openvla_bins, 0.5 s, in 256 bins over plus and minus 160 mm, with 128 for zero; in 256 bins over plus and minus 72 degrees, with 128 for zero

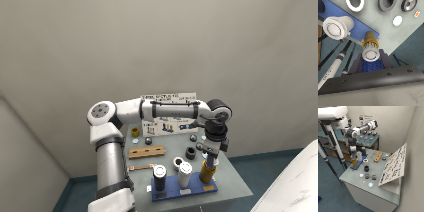R 220 217 438, 14 90 42, 61 -41 68, 48. Base. Camera 1487, 0 -86 -51

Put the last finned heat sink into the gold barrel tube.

128 143 137 128 128 128 88 128 128 128
